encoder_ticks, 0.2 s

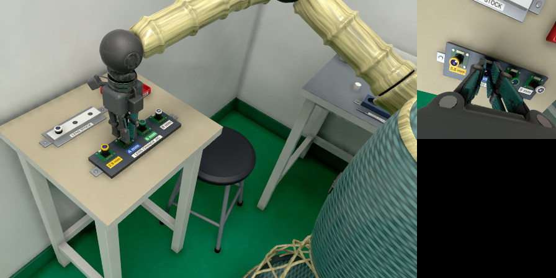R joints 112 7 73 90 112 77 75, 692 203 854, 0 0 -100, 4 -100 0, 13. Torso joints 452. Base. Camera 230 625 1480, 33 -63 -71, -80 -59 15
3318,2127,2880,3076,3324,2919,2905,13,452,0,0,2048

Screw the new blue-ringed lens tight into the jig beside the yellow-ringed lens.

3341,2120,2852,3076,3349,2895,3191,9,452,0,0,2048
